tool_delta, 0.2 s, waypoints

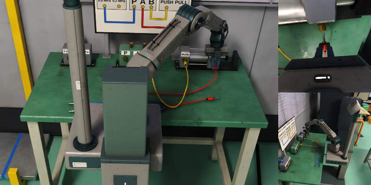R 414 942 1564, 7 100 -4, 100 -7 -2, 14. Base. Camera 1008, 1 58 81, 100 -2 0

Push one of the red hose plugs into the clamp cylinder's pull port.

R511499501500500500486 B500500500
